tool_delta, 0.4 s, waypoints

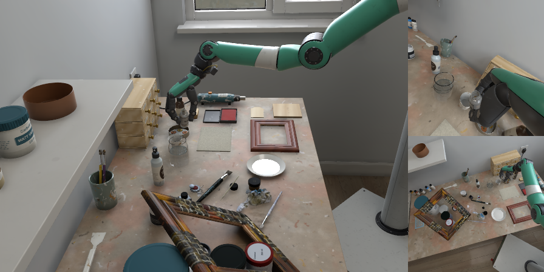R -106 719 1316, 3 99 -16, -98 0 -18, 26, tips 21 33 153, 30 80 155, 6 78 154. Camera 834, -2 52 85, 100 4 0

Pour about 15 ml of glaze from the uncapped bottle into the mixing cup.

R479522507504479476485t501511497i500492498m500497499
